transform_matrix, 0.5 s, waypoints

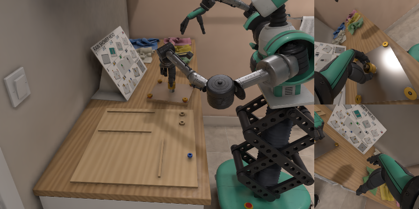R 401 -329 238, 0 0 -100, 100 0 0, 96, tips 15 -12 123, 21 106 124, 4 106 125, -13 107 122, -28 104 102. L 508 -23 70, 0 0 -100, 2 100 0, 34, tips 17 -24 124, 25 -73 125, 6 -72 125, -10 -40 62, -21 -40 56. Base. Camera 447 1185 625, 10 -87 -49, -100 -9 -3
right matrix: 0.001 1.000 -0.003 0.401 1.000 -0.001 0.003 -0.329 0.003 -0.003 -1.000 0.238; gripper: 0.096; thumb: 0.015 -0.012 0.123; index: 0.021 0.106 0.124; middle: 0.004 0.106 0.125; ring: -0.013 0.107 0.122; little: -0.028 0.104 0.102
left matrix: -1.000 0.016 -0.003 0.508 0.016 1.000 0.004 -0.023 0.003 0.004 -1.000 0.070; gripper: 0.034; thumb: 0.017 -0.024 0.124; index: 0.025 -0.073 0.125; middle: 0.006 -0.072 0.125; ring: -0.010 -0.040 0.062; little: -0.021 -0.040 0.056
base: 0.000 0.000 0.000

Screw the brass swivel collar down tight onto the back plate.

right matrix: 0.000 1.000 -0.003 0.400 1.000 0.000 0.003 -0.328 0.003 -0.003 -1.000 0.239
left matrix: -0.514 -0.858 -0.007 0.505 -0.858 0.514 -0.006 -0.023 0.009 0.002 -1.000 0.070; gripper: 0.037; thumb: 0.016 -0.023 0.124; index: 0.025 -0.075 0.125; middle: 0.006 -0.075 0.124
